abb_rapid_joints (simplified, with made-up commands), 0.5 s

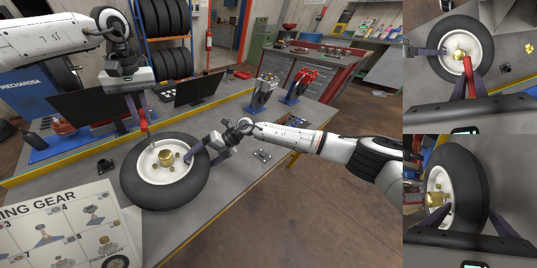R joints 73 29 -92 77 -61 51 24, 497 18 876, -9 70 -71, 9 -71 -70, 113. L joints 110 33 -99 80 -74 96 -114, 523 198 1082, -1 1 -100, -35 94 2, 21. Torso joints 391. Base. Head 0 43. Camera 153 -1 1366, 73 0 -68, 0 -100 0
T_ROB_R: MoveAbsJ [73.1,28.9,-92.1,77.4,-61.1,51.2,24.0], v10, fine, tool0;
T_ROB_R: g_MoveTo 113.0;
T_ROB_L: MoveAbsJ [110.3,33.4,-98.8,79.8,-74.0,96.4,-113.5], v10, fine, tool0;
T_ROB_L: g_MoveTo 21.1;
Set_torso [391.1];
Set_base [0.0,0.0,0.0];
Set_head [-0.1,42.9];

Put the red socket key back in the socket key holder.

T_ROB_R: MoveAbsJ [74.4,31.4,-91.5,79.1,-60.3,52.9,23.9], v50, fine, tool0;
T_ROB_L: MoveAbsJ [114.7,42.5,-105.4,79.4,-72.1,95.6,-61.6], v200, fine, tool0;
T_ROB_L: g_MoveTo 0.0;
Set_torso [392.1];
